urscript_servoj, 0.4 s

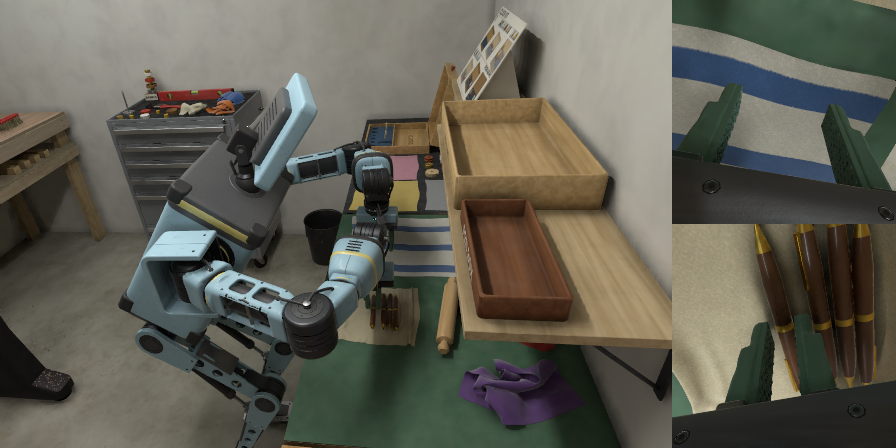R joints 127 32 -89 111 92 -91 -13, 475 -109 29, 0 0 -100, 100 2 0, 17. L joints 128 23 -80 104 95 -101 -11, 482 66 92, 1 1 -100, -100 3 -1, 60. Torso joints 265. Base. Camera 566 -1022 833, -16 84 -52, 99 13 -8
servoj([2.2191, 0.5625, -1.5534, 1.9322, 1.6049, -1.5940, -0.2219]) # right
rq_move(216) # right
servoj([2.2426, 0.4092, -1.3938, 1.8097, 1.6546, -1.7579, -0.1919]) # left
rq_move(116) # left
set_torso([0.265])
set_base([0.000, 0.000, 0.0000])

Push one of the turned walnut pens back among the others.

servoj([2.1978, 0.5622, -1.5649, 1.9330, 1.5797, -1.5790, -0.2223]) # right
